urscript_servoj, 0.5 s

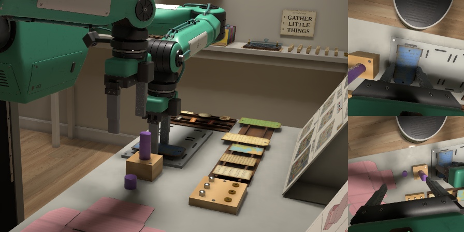R joints 118 57 -113 124 -77 83 -117, 469 -257 138, 0 0 -100, 0 100 0, 110. L joints 90 8 -97 101 89 -83 93, 470 -83 27, 0 0 -100, 1 100 0, 59. Torso joints 528. Base. Camera 814 -1004 393, -31 91 -29, 94 33 5
servoj([2.0634, 0.9903, -1.9639, 2.1565, -1.3372, 1.4504, -2.0421]) # right
rq_move(0) # right
servoj([1.5712, 0.1391, -1.6926, 1.7683, 1.5474, -1.4498, 1.6232]) # left
rq_move(119) # left
set_torso([0.528])
set_base([0.000, 0.000, 0.0000])

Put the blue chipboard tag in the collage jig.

servoj([1.5620, 0.1406, -1.6999, 1.7706, 1.5364, -1.4433, 1.6254]) # left
rq_move(142) # left
